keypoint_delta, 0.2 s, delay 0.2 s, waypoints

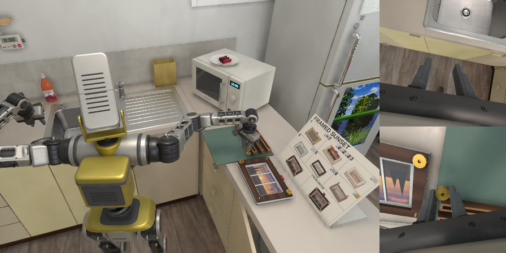R 292 921 1020, 0 100 1, -59 -1 80, 24. L -744 722 991, -14 87 47, 96 0 28, 40. Base. Camera 1007, -1 60 80, 100 1 0

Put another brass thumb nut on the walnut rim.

R507483400508500516492500479 L500500500 B499500500
